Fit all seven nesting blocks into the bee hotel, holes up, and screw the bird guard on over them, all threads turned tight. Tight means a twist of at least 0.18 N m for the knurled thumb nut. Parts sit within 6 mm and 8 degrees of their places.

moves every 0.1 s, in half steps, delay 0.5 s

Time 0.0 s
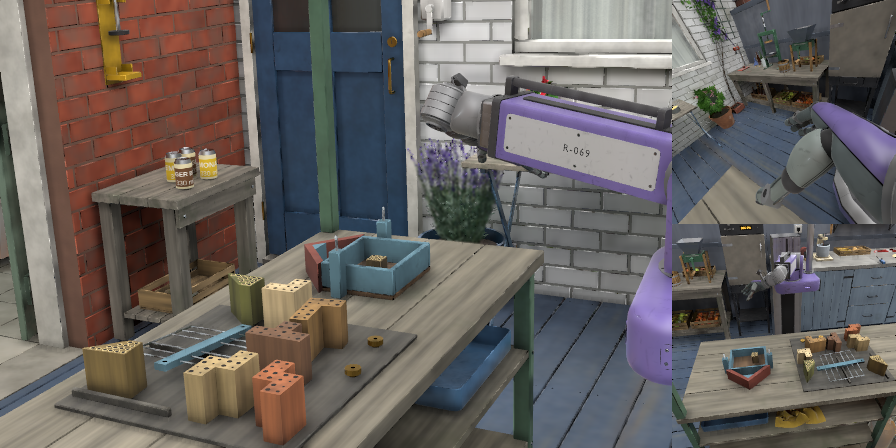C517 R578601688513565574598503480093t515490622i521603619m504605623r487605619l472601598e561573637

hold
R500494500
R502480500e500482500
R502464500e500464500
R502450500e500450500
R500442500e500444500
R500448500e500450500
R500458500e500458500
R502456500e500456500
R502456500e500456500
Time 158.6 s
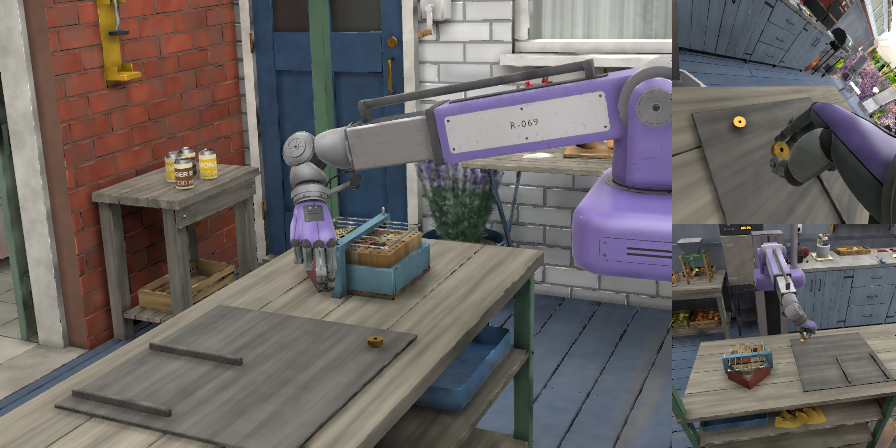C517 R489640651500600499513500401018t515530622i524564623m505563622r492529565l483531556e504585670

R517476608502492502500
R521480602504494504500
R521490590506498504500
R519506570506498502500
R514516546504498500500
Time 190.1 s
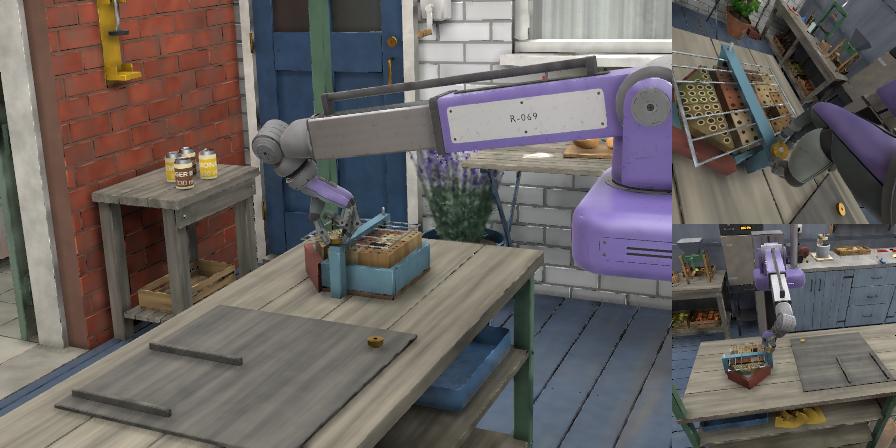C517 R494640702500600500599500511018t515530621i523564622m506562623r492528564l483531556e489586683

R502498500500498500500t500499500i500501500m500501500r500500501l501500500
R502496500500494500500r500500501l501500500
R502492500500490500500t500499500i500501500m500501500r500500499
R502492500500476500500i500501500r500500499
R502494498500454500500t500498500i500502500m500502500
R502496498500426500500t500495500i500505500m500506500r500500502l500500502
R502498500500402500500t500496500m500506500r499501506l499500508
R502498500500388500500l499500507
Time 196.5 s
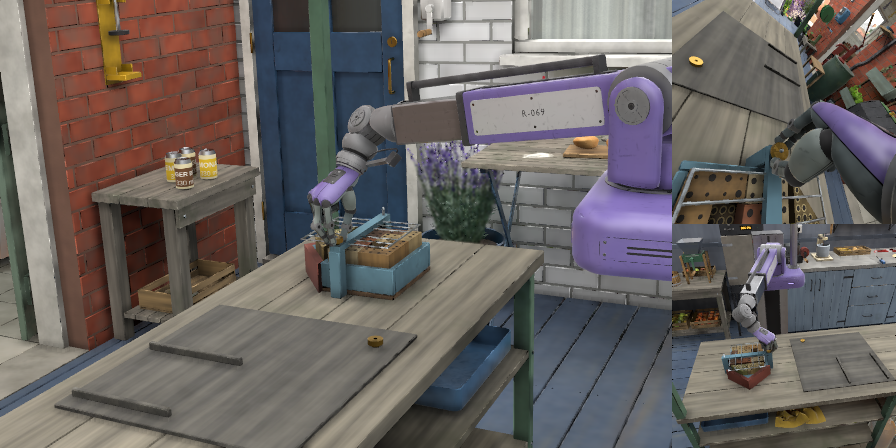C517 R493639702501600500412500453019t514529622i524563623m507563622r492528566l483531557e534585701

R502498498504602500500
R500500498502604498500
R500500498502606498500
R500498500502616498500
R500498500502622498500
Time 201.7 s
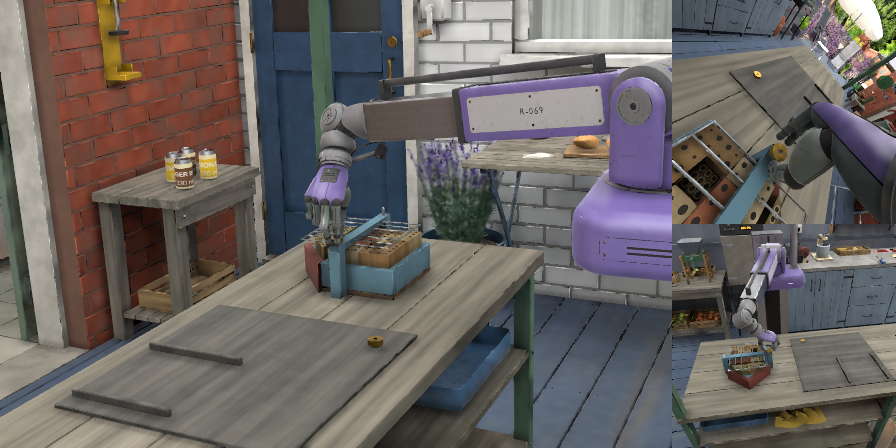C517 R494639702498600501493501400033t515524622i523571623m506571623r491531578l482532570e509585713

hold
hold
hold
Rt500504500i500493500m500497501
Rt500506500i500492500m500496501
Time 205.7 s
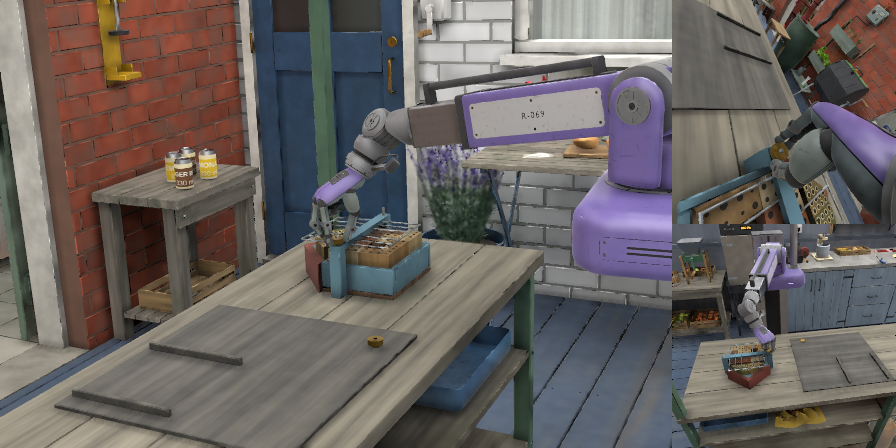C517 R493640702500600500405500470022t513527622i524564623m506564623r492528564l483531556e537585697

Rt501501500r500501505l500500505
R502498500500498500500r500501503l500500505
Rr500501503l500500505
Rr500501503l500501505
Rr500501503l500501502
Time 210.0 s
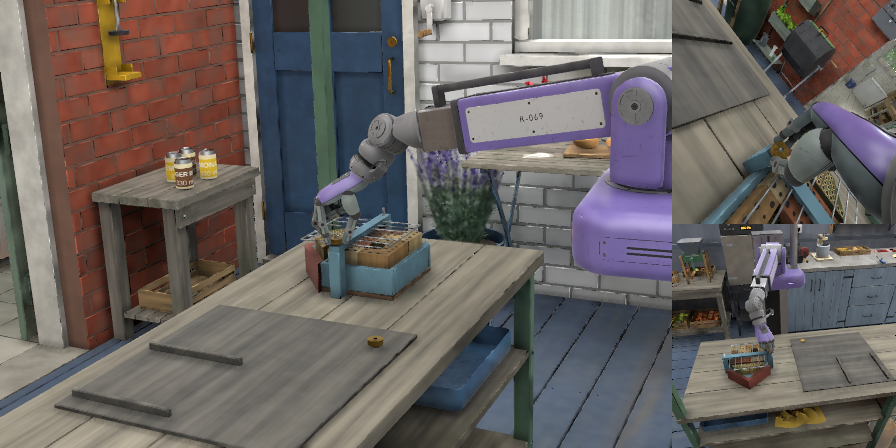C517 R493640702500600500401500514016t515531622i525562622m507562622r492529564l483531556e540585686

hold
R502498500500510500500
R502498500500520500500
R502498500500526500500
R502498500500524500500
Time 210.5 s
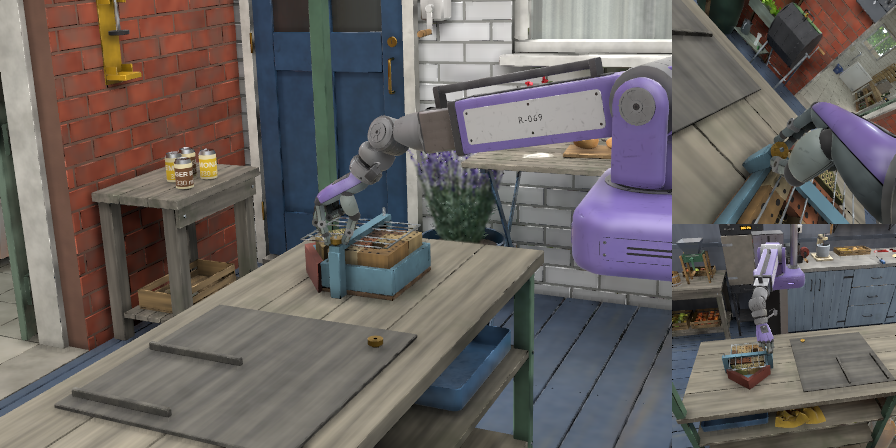C517 R493640702500600501403500525016t515531622i525562622m507563622r492529564l483531556e540585683

R502498502500516500500
hold
hold
R502498500
Rt510530485
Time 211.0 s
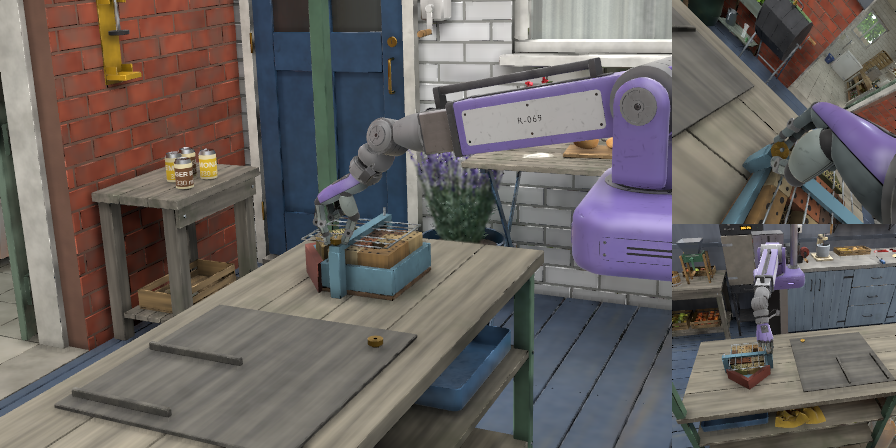C517 R493640702500600501408500539016t514531622i525562622m507563623r492529564l483531556e540585679

R502498500500506500500
R502498500500516500500
R502498500500524500500
R502498500500526500500
R502498500500520500500
R502498500500512500500
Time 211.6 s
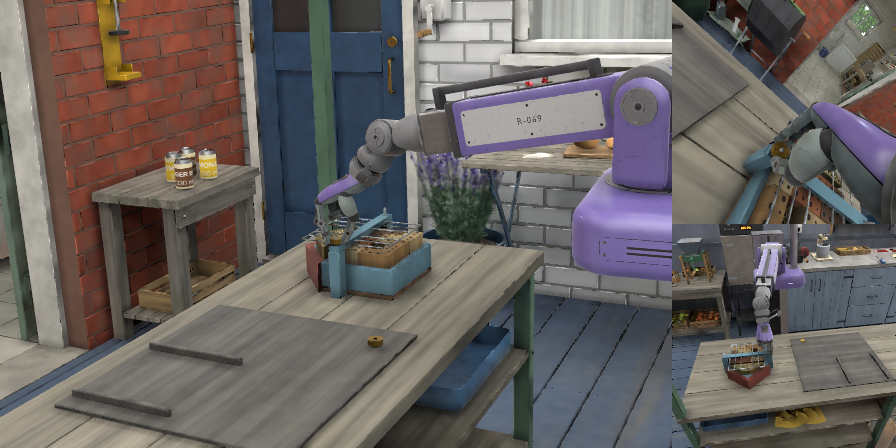C517 R493640703500600501409500542016t515531622i525562622m507563623r492529564l483531556e540585679

hold
Rt509530486m498483492
hold
R502498500500502500500
R502498500500508500500
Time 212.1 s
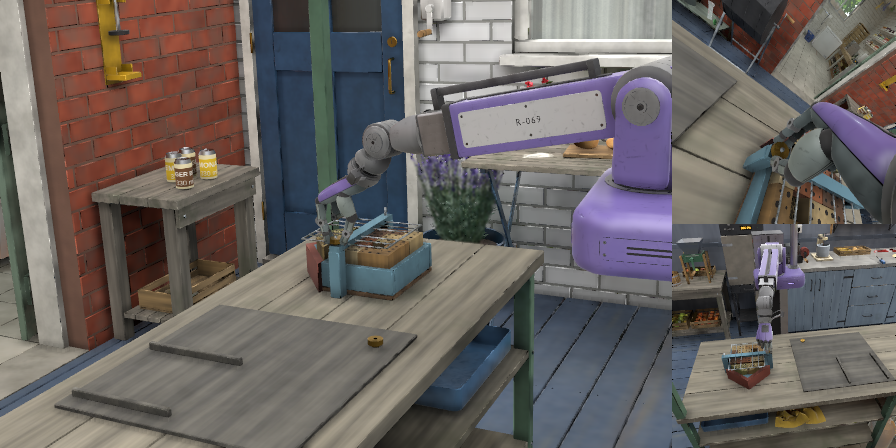C517 R494640703500600501417500556016t515531621i525562622m507563623r492529564l483531556e539585675

R502498500500514500500
R502498500500516500500
R502498500500516500500
hold
R502498500500506500500
hold
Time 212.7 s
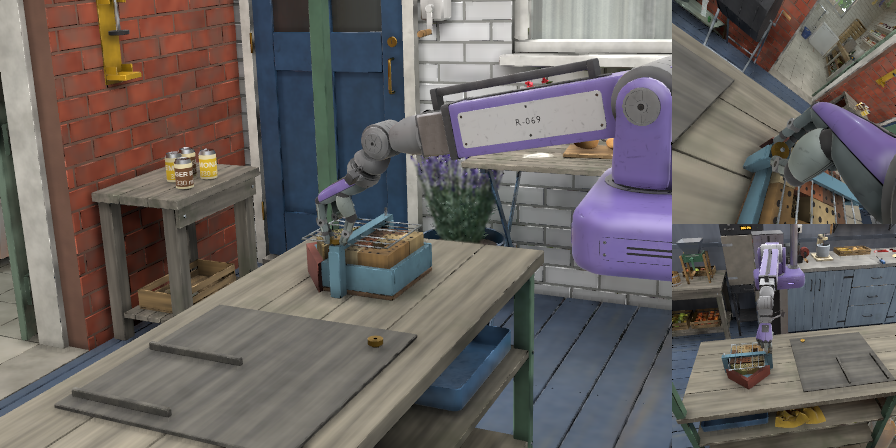C517 R493640702500600501420500560016t515531622i525561622m506563623r492529564l483531556e538585674

hold
R502498500500494500500t507523490i497487496m499487494r500500499
R502498500500488500500t503508498i499496499m500495498
R502498500500484502500t500499500i500501500m501500500r499500500l500500499
R502498500500486502500m501501500r499500500l500500499
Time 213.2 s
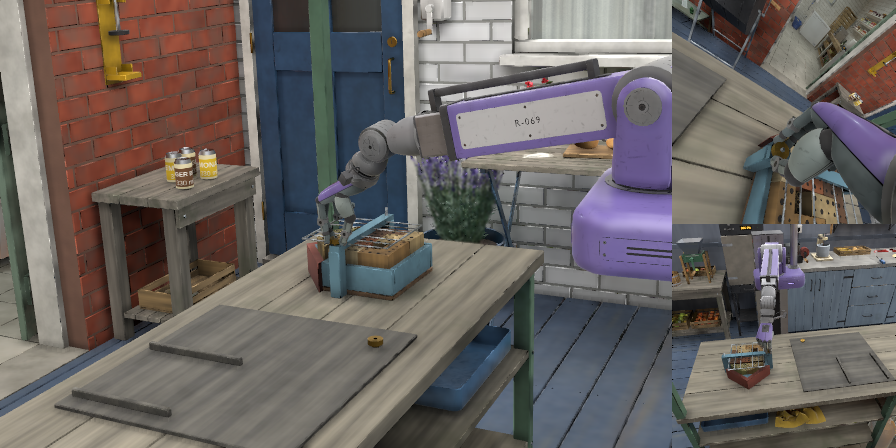C517 R493640702500600501424500565016t515531622i525561622m506563623r492529564l483531556e537585673

R502498500500490500500i500501500m500501500r500500499l500500501
Rt500500499m500501500r501500500l500500501
Rt500498500i500502500m500503500
Rt501493500i500508500m500507500r500500503l500500502
Ri499509500r499499505l501499506
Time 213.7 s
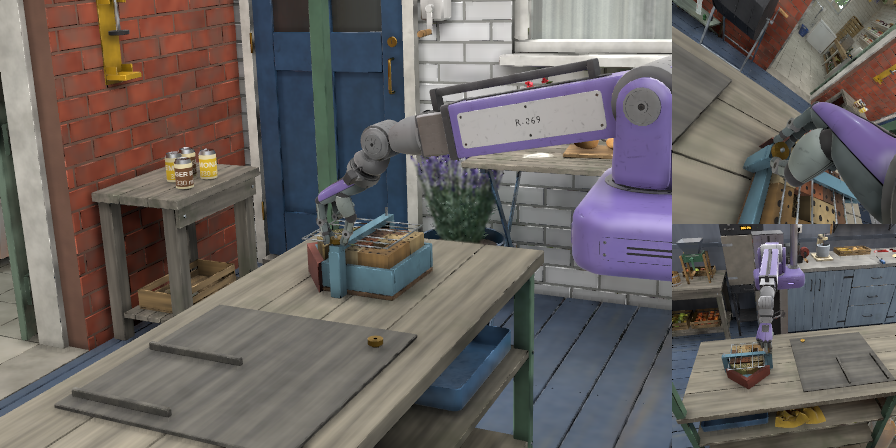C517 R494640702500600501418499558020t514529622i525563623m506565623r492529564l483531556e539585675

Rt500496500i499506500m500503500r499501508l500500510
Rt500499500i499501500r499502507l500500508
Rt500501500i499499500r500501504l500502507
Rr500501503l500502505
R502500502r500501503l500501502
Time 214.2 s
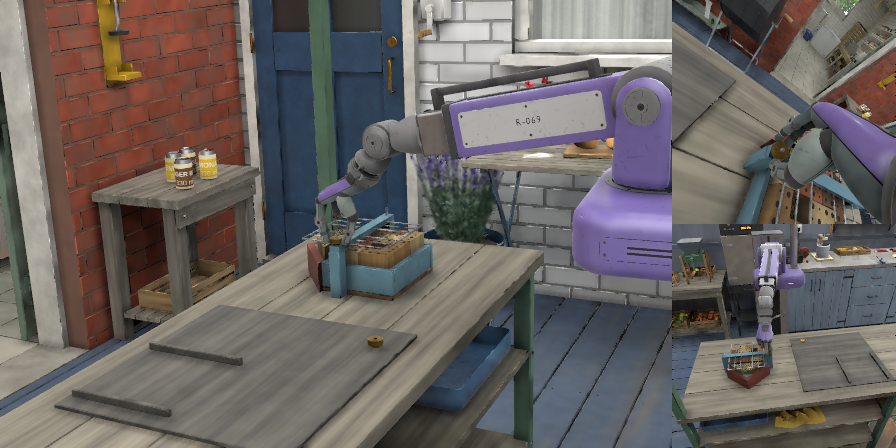C517 R494640702500600501417500556033t515523622i525571623m506572623r492528567l483531559e539585675

Rl500501502
Rl500500502
hold
hold
R500480500t500499500i500502500m500501499
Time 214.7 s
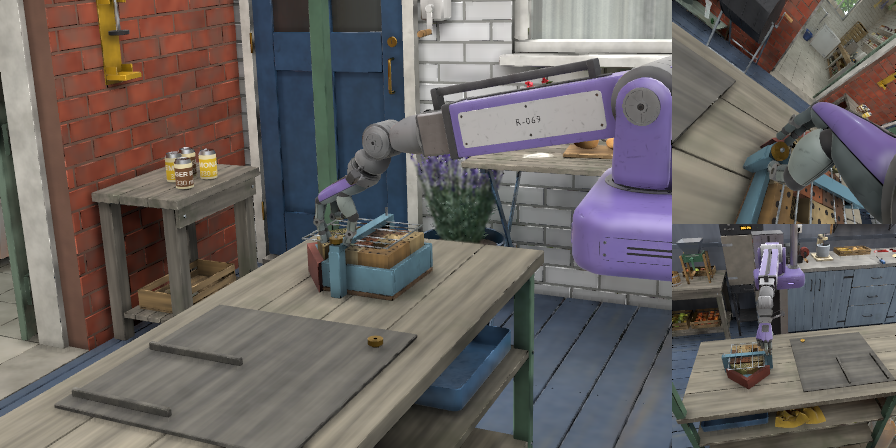C517 R494640703500600501417500556033t515523622i524571623m506572623r492530577l482532568e539585675

R500460498500498500500
R494448488500490500500m500501500
R488452476500482502500
R480470464502472504500
R476488456504464504500
R472502454506460506500
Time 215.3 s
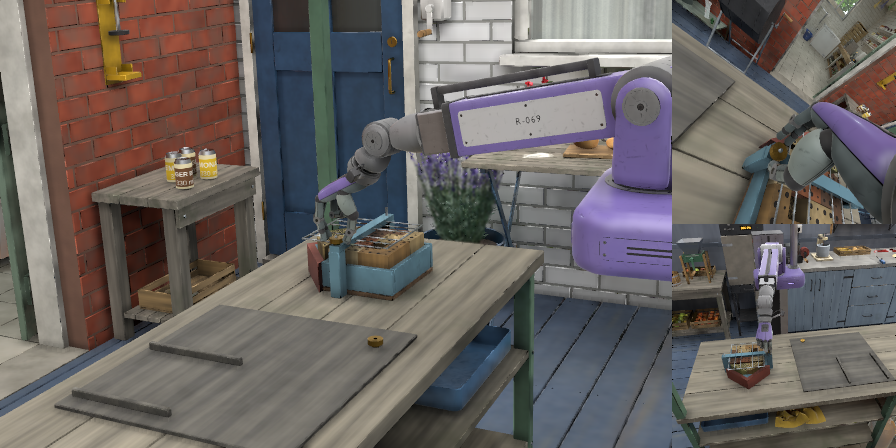C517 R493636703500600501417500556035t515523622i524573623m506573622r492531578l482532570e539582675

R472508456508462510500
R470510458510464512500
R470510462510464512500
R470510464512462512500
R470510464512464512500
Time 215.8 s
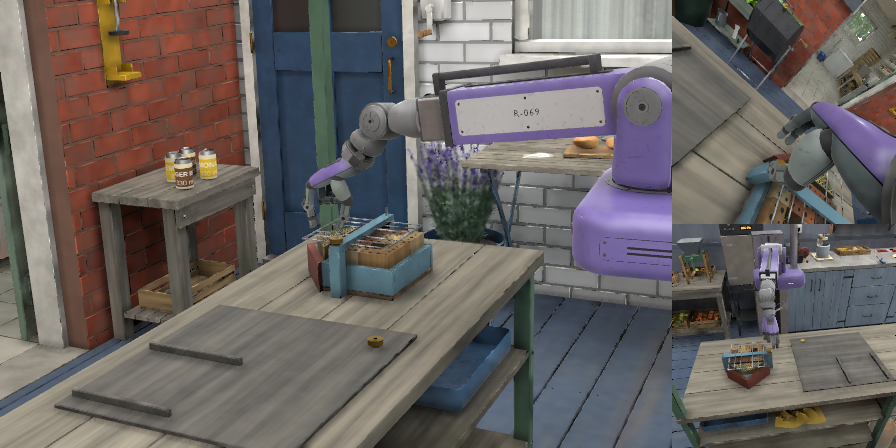C517 R488630694497600504406496534036t515523622i524573623m506573623r492531578l482532570e538578672

R472512464514464512500
R476514464514464512500
R480514464516464510500
R482512462516464508500
R486514458514464506500
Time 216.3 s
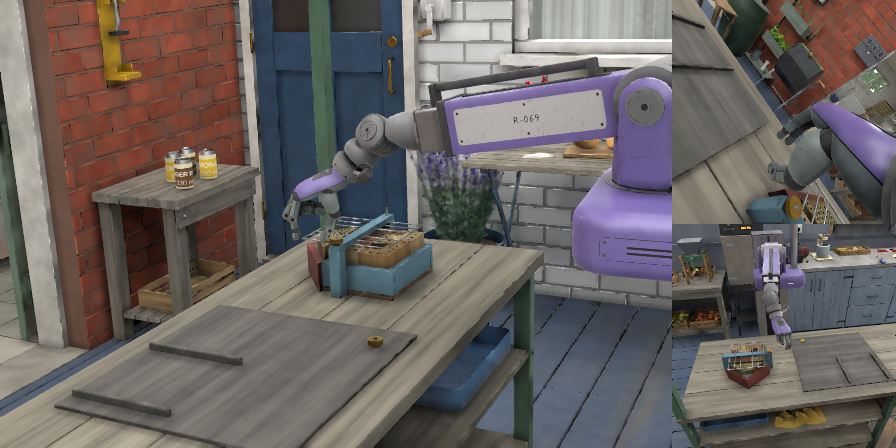C517 R480633684485598511401485502036t515523622i524573623m506573623r492531578l482532570e536583669

R492514456514462504500
R498514454514462502500
R504514454512462498500
R512514452510462494500
R518514450508462492500
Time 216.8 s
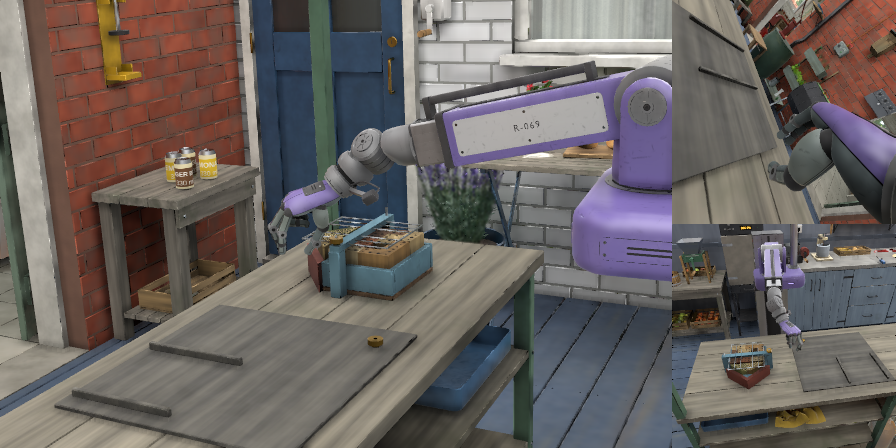C517 R474636675473595517407479470036t515523622i524573623m506573623r492531578l482532570e534588666

R524514450506462488500
R530514452504462486500
R536514452502462484500
R540512452500464482500
R544512454500464480500
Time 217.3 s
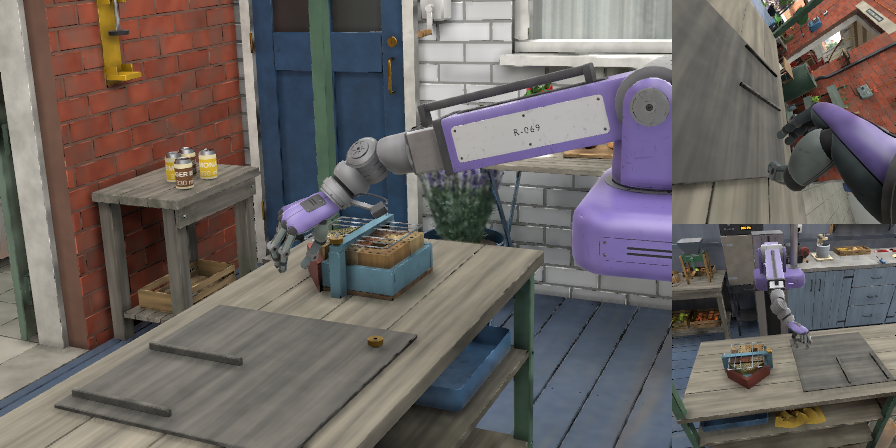C517 R476640662469594518422486439036t515523622i524573623m506573623r492531578l482532570e532590662

R546512458498464480500
R550514458496464480500
R552514460496464480500
R554516462496464480500
R552516464496464480500
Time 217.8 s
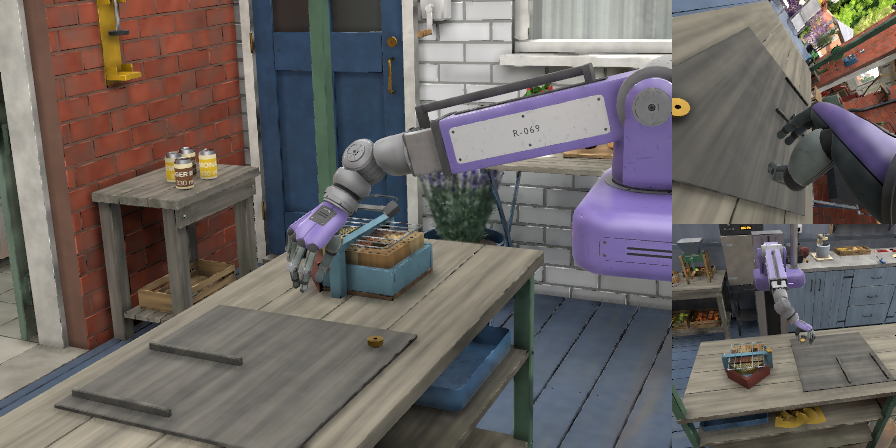C517 R485644650477597512444497417036t515523622i524573623m506573623r492531578l482532570e531589659

R550518468496464482500
R548518472494462484500
R542520480496464488500
R536522484496466490500
R530522488498470492500
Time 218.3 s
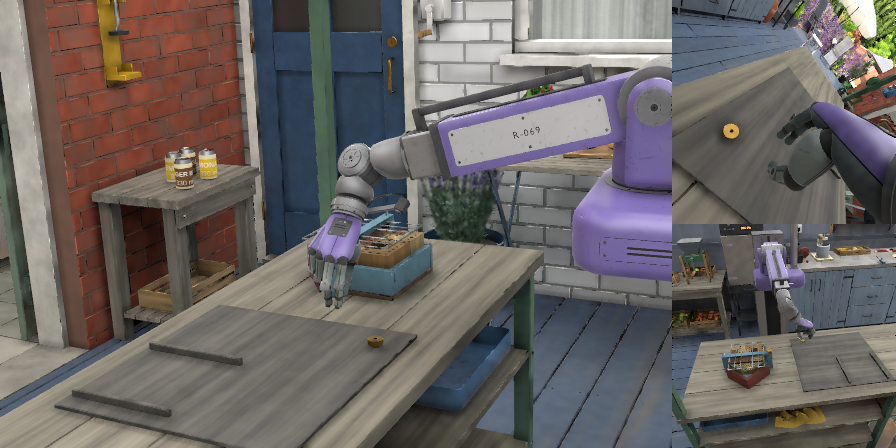C517 R498648640491599505472502404036t515523622i524573623m506573623r492531578l482532570e529591656

R522520492498476496500
R514518496500484498500
R510516498500490498500
R504510500
hold
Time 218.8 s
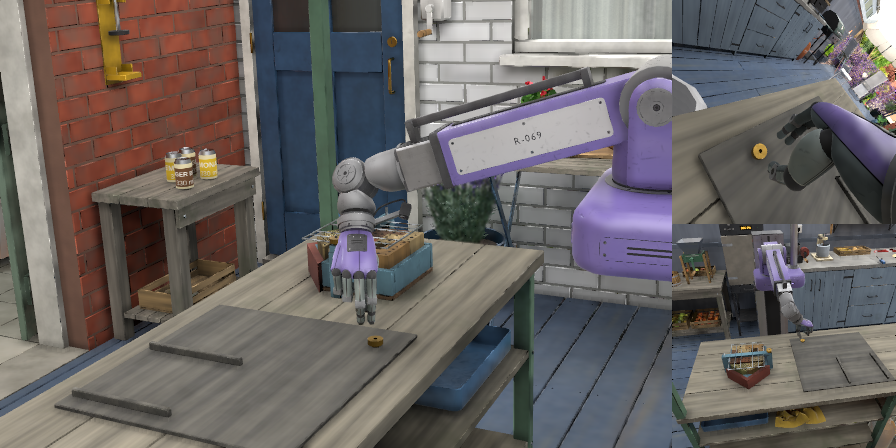C517 R508654635499600500502500400036t515523622i524573623m506573623r492531578l482532570e526596653

hold
hold
R502498500
hold
R502504500
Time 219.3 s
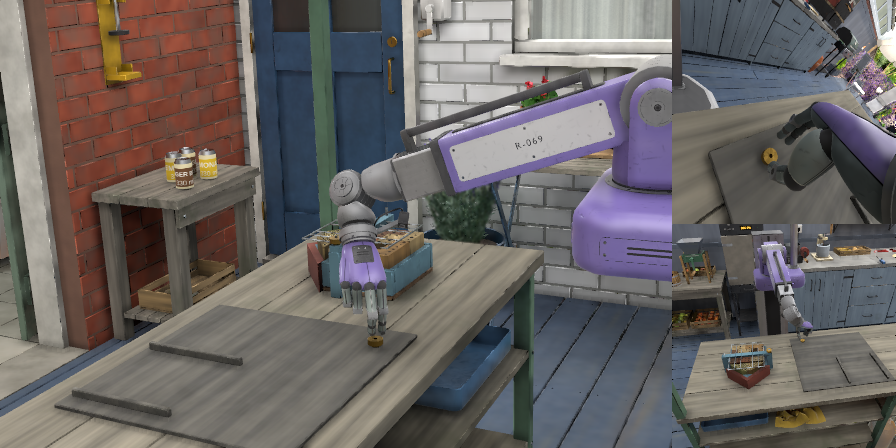C517 R510657634501600500511500401036t515523622i524573623m506573623r492531578l482532570e525599652

R502508502500500502500
R502510502
R502510502
R500512502
R500512502
R502512500
R502510500
R502510500
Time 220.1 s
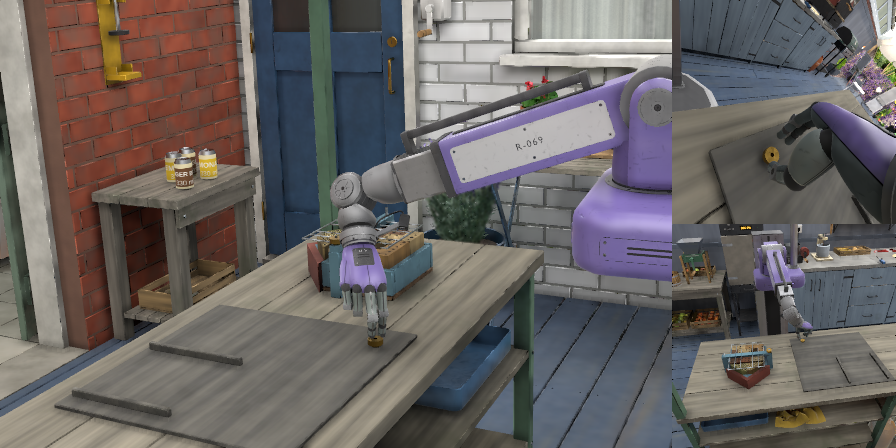C517 R510659634500600500511500401036t515523622i524573623m506573623r492531578l482532570e526600653

R500510502
R502510502
R502508500
R502506500
R500504500
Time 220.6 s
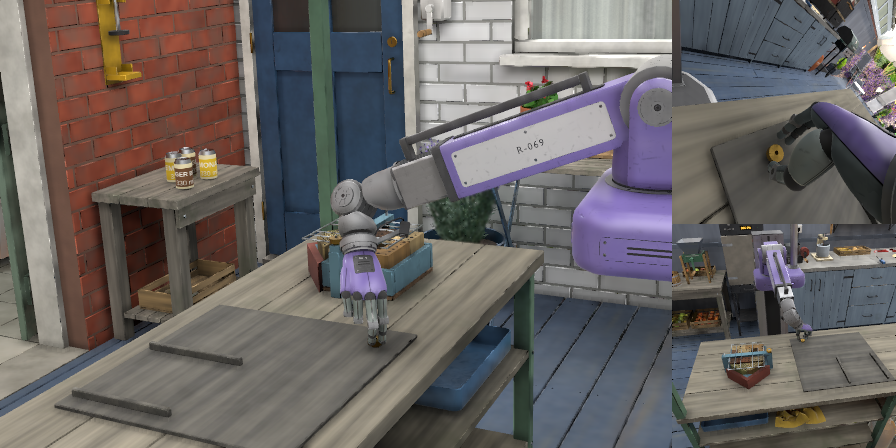C517 R510662634500600500511500401036t515523622i524573623m506573623r492531578l482532570e525603653

R502504502
R502504500
hold
R500502500
R502498502
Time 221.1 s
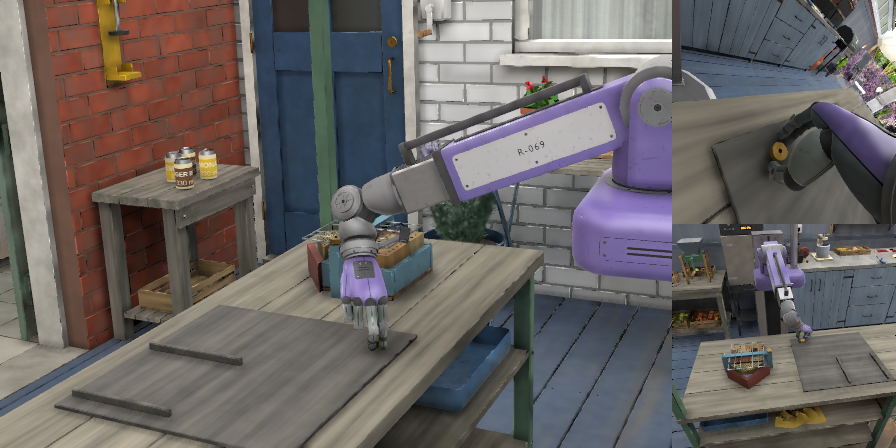C517 R510664634500600500511500401036t515523622i524573623m506573623r492531578l482532570e525605653

hold
hold
R500500500
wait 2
Rt500503500i500498500m500497500
Rt500504500i500497500m500495500
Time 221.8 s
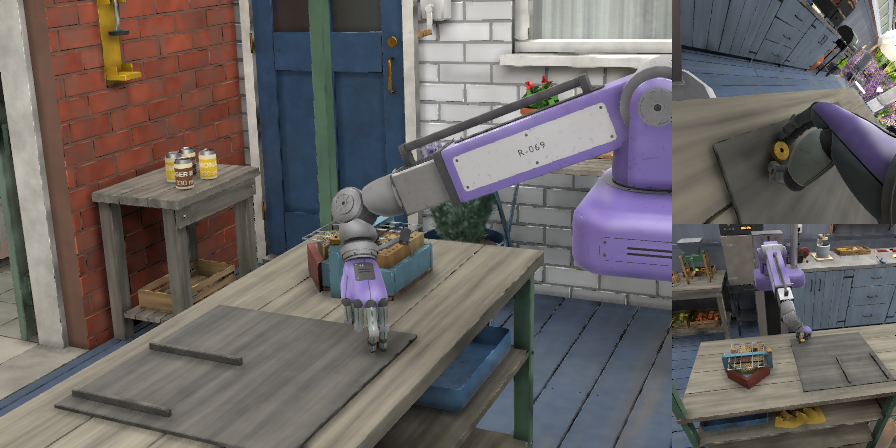C517 R510665634500600500511500401036t515522622i524573623m506573623r492531578l482532570e525605653

Rt500504500
Rt500504500i500497500m500495500
Ri500497500m500495500
Rt500503500i500497500m500495500
Rt500504500i500497500m500495500
Ri500497500m500495500
Rt500499500i500497500m500501500
Ri500497500m500501499
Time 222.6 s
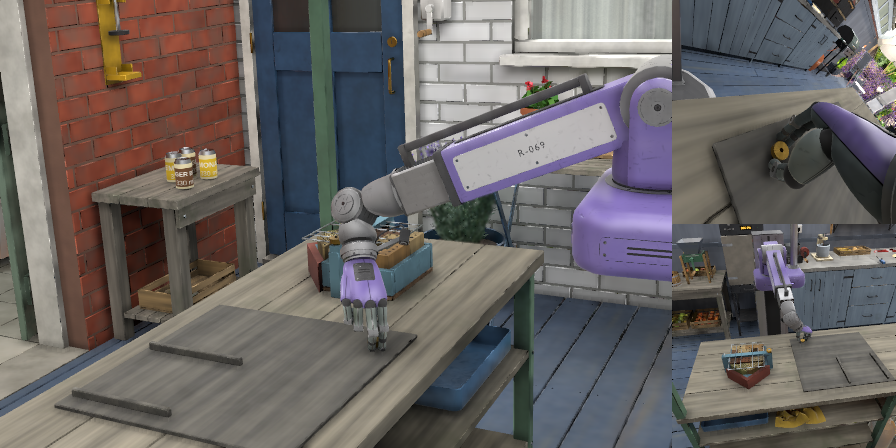C517 R510665634500600500511500401026t515527622i524569623m506567623r492531578l482532570e525605653

Ri500497500
Ri500496500
Rt500504499i499500500m500498500
R502500500498500502500t501510498i499498500m500496499r500500497l501500498
Rt501515496i499495499m500494498r500499496l502499496
Ri499494498r500499496
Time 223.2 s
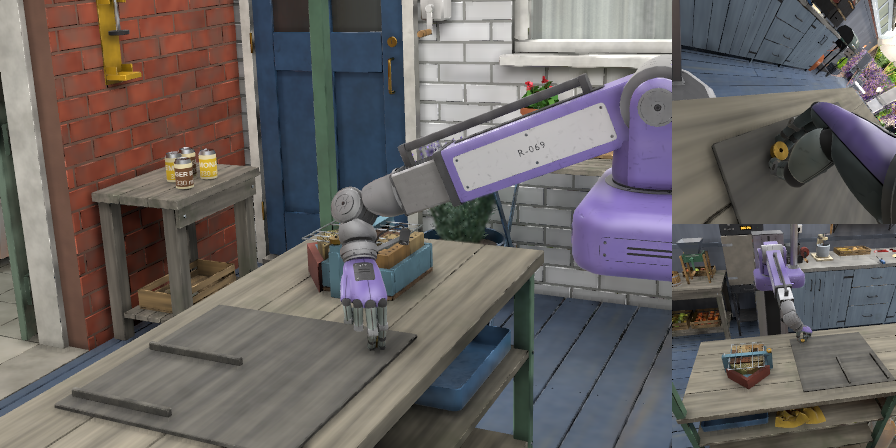C517 R510665634500600500511500401022t515527622i524564623m506564623r492531578l482532570e525605653

R500488500500500500500t501513496i499492498m500492497r500499496l502499496
R500470500r500499496l501499496
R498444508r500499496l501499496
R496422520500502500500r500499496l501500496
R488420546r500499496
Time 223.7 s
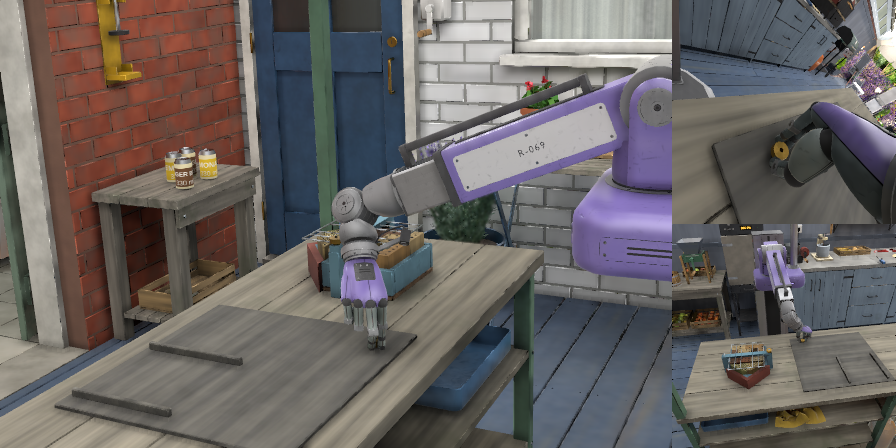C517 R510665634499600500511500401019t515530622i524564623m506563623r492530575l483531567e526605653

R479434576500504500500i499493499r500499496l500500498
R475452600500506500500r500499496l500500498
R475462612500506500500
R481466614500506500500
R485470616500506500500t502514496r500500497l500501499
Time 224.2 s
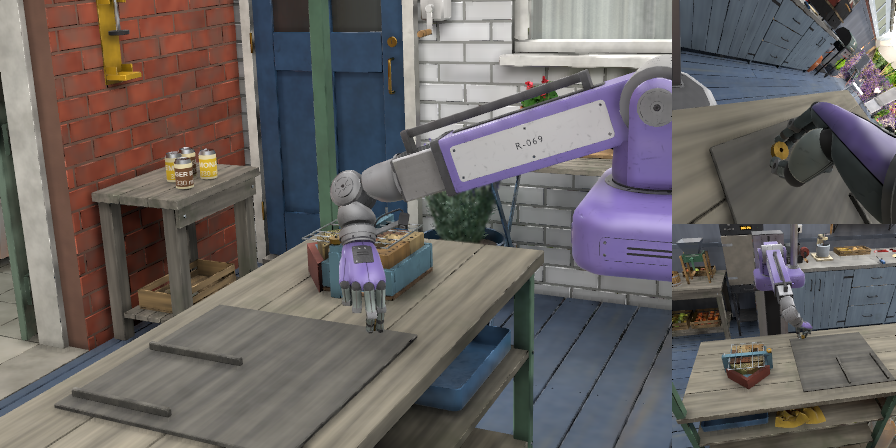C517 R509653636499600500510500400018t515529622i524563623m507563622r492529570l484530561e525594656

R491470618502506500500
R495472620502506498500
R501472618502506498500
R505474618500506500500
R511474616500506500500
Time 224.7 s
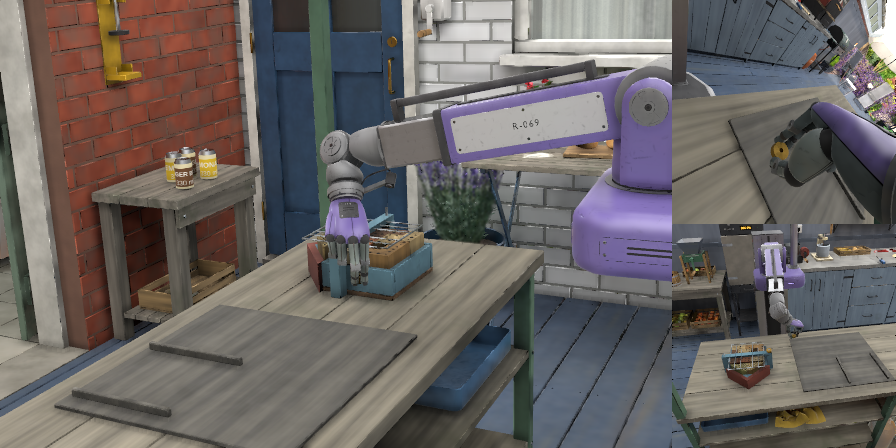C517 R503642661499600499505499400018t515529622i524563623m507563622r492528566l483530558e519586679

R515474616502506500500i499494499r500501498
R521474616502506500500
R525476614502506500500
R529476612502506500500
R533478612502506500500
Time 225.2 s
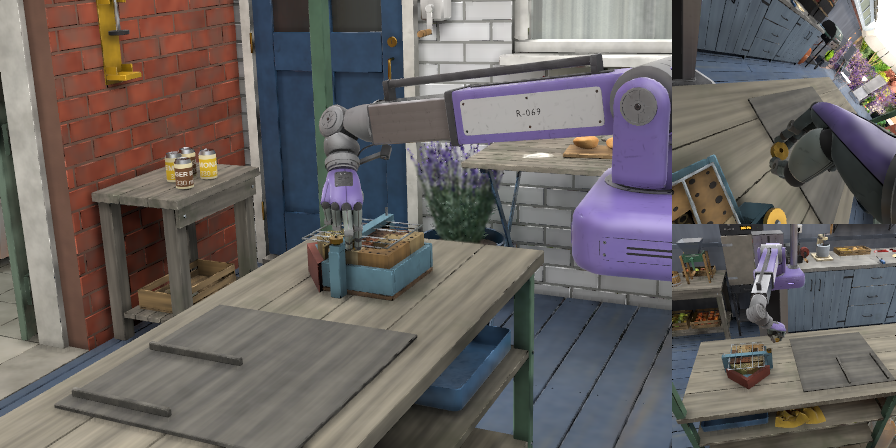C517 R502636688499600499501499400018t515529622i524562623m507562622r492528565l483531556e518582700

R539478612504506502500
R543480608506508502500
R547484604508508504500
R549492598506508502500
R541508580
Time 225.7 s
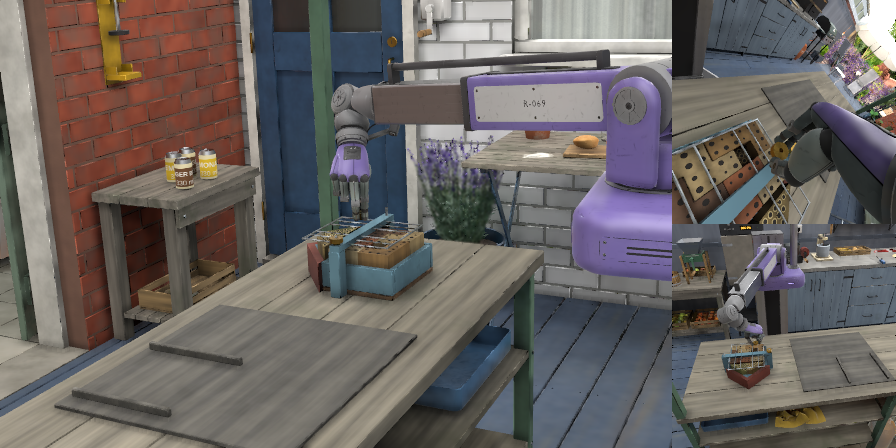C517 R507629719499600499495499400018t515529622i524562623m507562622r492529564l483531556e523577731

R526528550500502498500
R512538524498500498500
R504534506498498498500
R500520500
R500508498
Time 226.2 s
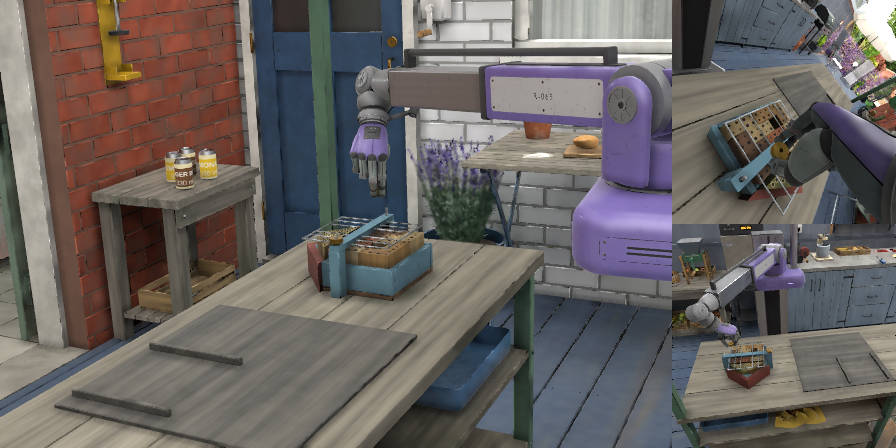C517 R518626746497600503488503401018t515529622i524562623m507562622r492529564l483531556e533574753

R500500498500500500500
hold
hold
hold
hold
